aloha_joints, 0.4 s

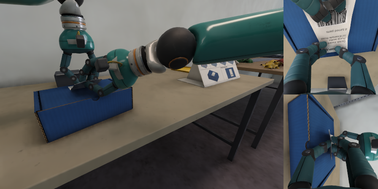R joints 90 44 -78 108 27 -17 61, 497 143 892, 31 88 -35, 29 26 92, 0, tips 0 -6 144, 12 7 146, -12 5 145. L joints 94 55 -59 87 83 -96 -9, 565 189 877, 1 2 -100, -49 87 1, 20, tips 0 20 145, 12 -18 146, -12 -18 146. Torso joints 411. Base. Head 0 22. Camera 192 0 978, 93 0 -37, 0 -100 0
[1.637, 0.967, -1.030, 1.520, 1.457, -1.679, -0.165, 0.16, 0.000, 0.020, 0.145, 0.012, -0.018, 0.146, -0.012, -0.018, 0.146, 1.569, 0.776, -1.369, 1.886, 0.466, -0.304, 1.062, 0.00, 0.000, -0.006, 0.144, 0.012, 0.007, 0.146, -0.012, 0.005, 0.145, 0.411, 0.000, 0.000, 0.000, -0.002, 0.383]

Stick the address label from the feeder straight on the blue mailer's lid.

[1.626, 0.968, -1.033, 1.521, 1.455, -1.671, -0.168, 0.05, 0.000, 0.010, 0.142, 0.012, -0.010, 0.144, -0.012, -0.012, 0.144, 1.573, 0.778, -1.369, 1.889, 0.468, -0.305, 1.062, 0.00, 0.000, 0.000, 0.142, 0.012, 0.002, 0.144, -0.012, 0.000, 0.143, 0.410, 0.000, 0.000, 0.000, -0.001, 0.383]
